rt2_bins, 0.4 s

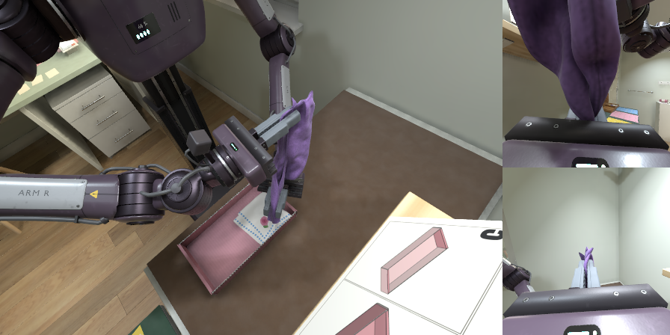R 511 11 445, 17 98 14, 99 -17 1, 4. L 542 -79 248, 50 -79 36, -84 -54 0, 16. Base. Camera 696 -196 736, -46 28 -84, 68 72 -14

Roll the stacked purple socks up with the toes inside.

0 128 128 129 128 128 128 255 127 128 128 128 128 128 212 128 128 128
